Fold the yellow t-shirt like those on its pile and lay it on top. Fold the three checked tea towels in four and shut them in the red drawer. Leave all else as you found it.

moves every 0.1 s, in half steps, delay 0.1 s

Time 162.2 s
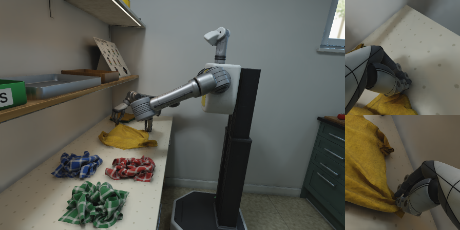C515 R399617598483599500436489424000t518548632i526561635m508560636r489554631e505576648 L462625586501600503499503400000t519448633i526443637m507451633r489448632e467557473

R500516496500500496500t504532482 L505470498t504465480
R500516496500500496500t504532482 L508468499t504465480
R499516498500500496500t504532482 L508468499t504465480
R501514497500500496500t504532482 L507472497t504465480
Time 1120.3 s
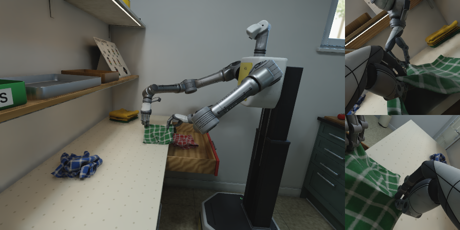C515 R459607570500600496496496400000t518544633i525559635m506557635r489553632e536543632 L501607559445582515579557478000t519449631i526436634m506440638r489440632e541562460

R498456505500506500500t500506498 L496458495499506498500e482468484
R496450506500506500500t500506498 L495450494499508498500e478460481
R496446506500508500500t500506498 L495446494499508498500e480458480
R496444506500508500500t500506498 L495444494499508498500e482458480
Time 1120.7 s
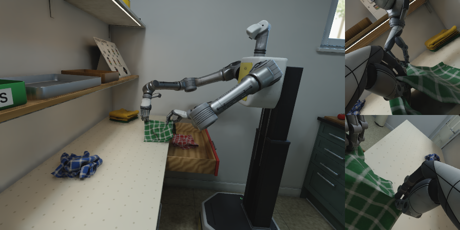C515 R458598571500600496492496400000t518544633i525559635m506557635r489553632e536540635 L500599558447583517579556474000t519449631i526436634m506440638r489440632e537556457

R496444506500508500500t500506498 L495442494499508498500i498508497e482458480
R494444507500508500500t500506498 L495444494499508498500e484458479
R496444506500508500500t500506498 L493444494499508498500e485456481
R496444506500508500500t500506498 L493442494499508498500e485452481
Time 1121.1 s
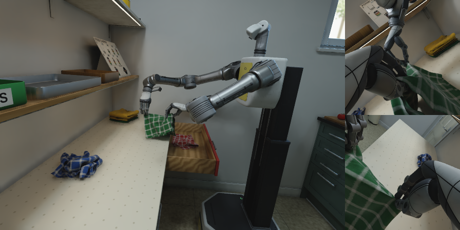C515 R457587572500600497485496401000t518544633i525559635m506557635r489553632e536535639 L498587557449584520578554469000t519450632i525436634m506440638r489440632e534547452

R496444506500508500500t500506498 L495444494498508496500m500506497e486452480
R496448506500506500500t500506498 L495448494499506498500e489456481
R496454506500506500500t500506498 L495454494499506498500
R497464503t500506498 L498466495499506498500i499508497
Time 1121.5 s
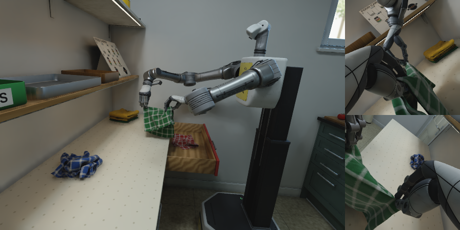C515 R455575574499600497480497402000t518544633i525559635m506557635r489553632e535530642 L497575556452585522577553464000t519450632i525436634m506441638r489440632e531537448

R499476503500504500500t500506498 L500474496
R501486502t500506498 L502484499
Rt500506498
Rt500506498
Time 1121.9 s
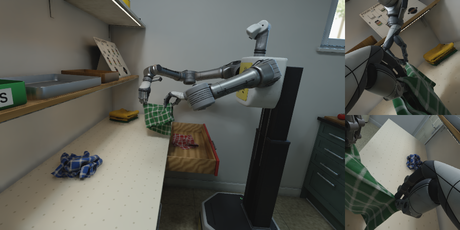C515 R455570575499600497477497403000t518544633i525559635m506557635r489553632e535527643 L496570555453586523577552462000t519450632i525437633m506441638r489440632e530533446

Rt500506498
Rt500506498
Rt500506498
Rt500506498
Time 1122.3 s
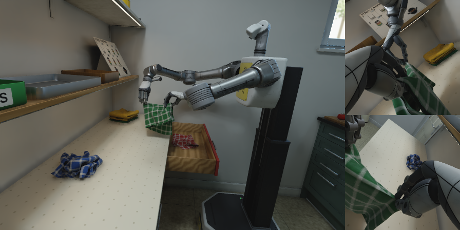C515 R455570575499600497477497403000t518544633i525559635m506557635r489553632e535527643 L496570555453586523577552462000t519450632i525437633m506441638r489440632e530533446

Rt500506498
Rt500506498
Rt500506498
Rt500506498
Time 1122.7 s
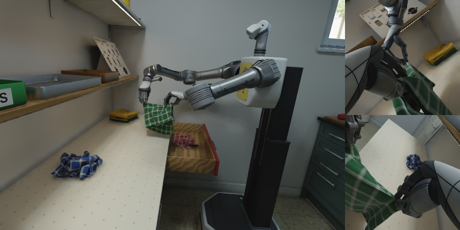C515 R455570575499600497477497403000t518544633i525559635m506557635r489553632e535527643 L496570555453586523577552462000t519450632i525437633m506441638r489440632e530533446

Rt500506498
Rt500506498
Rt500506498
Rt500506498
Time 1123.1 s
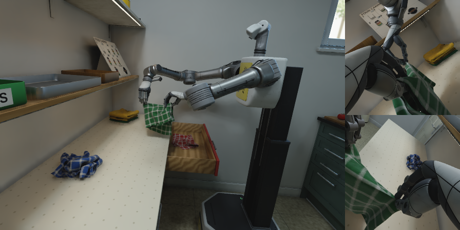C515 R455570575499600497477497403000t518544633i525559635m506557635r489553632e535527643 L496570555453586523577552462000t519450632i525437633m506441638r489440632e530533446

Rt500506498
Rt500506498
Rt500506498
Rt500506498
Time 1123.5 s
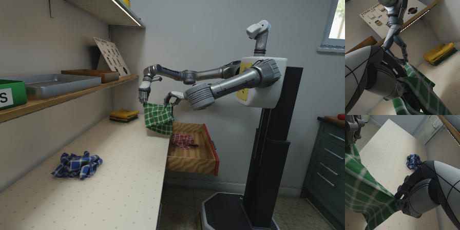C515 R455570575499600497477497403000t518544633i525559635m506557635r489553632e535527643 L496570555453586523577552462000t519450632i525437633m506441638r489440632e530533446

Rt500506498
Rt500506498
Rt500506498
Rt500506498
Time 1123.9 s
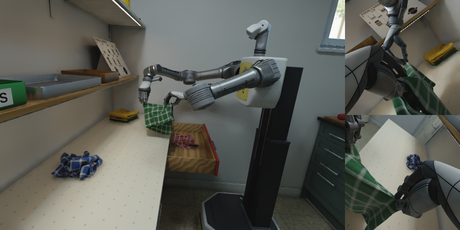C515 R455570575499600497477497403000t518544633i525559635m506557635r489553632e535527643 L496570555453586523577552462000t519450632i525437633m506441638r489440632e530533446

Rt500506498
Rt500506498
Rt500506498
Rt500506498
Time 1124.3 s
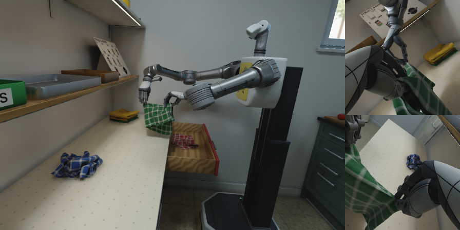C515 R455570575499600497477497403000t518544633i525559635m506557635r489553632e535527643 L496570555453586523577552462000t519450632i525437633m506441638r489440632e530533446

Rt500506498
Rt500506498 B499502498
Rt500506498 B497510492
Rt500506498 B493521482
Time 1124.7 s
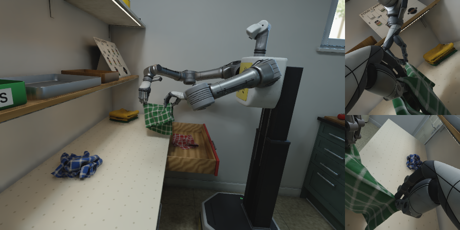C515 R455570575499600496476496403000t518544633i525559635m506557635r489553632e535527643 L496570556454586523577552462000t519450632i525437633m506441638r489440632e530533446

Rt500506498 B489533472
Rt500506498 B487543464
Rt500506498 L505496491 B485552457
Rt500506498 B483558451
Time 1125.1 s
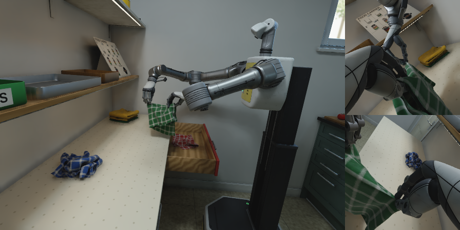C515 R463570576499600497468496405000t518544633i525559635m506557635r489553632e547527637 L502570553456585527573552455000t519450632i525437633m506441638r489440632e526533441

Rt500506498 B482561448
Rt500506498 B482561448
Rt500506498 B483559450
Rt500506498 B484554454
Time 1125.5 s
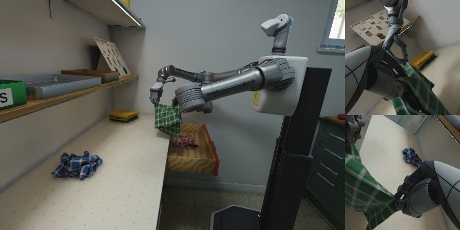C515 R476570576499600497453497412000t518544633i525559635m506557635r489553632e568527624 L511570547460585534565552444000t519450632i525437633m506441638r489440632e518533434

Rt500506498 B485548459
Rt500506498 B488539467
Rt500506498 B491528476
Rt500506498 B495516486
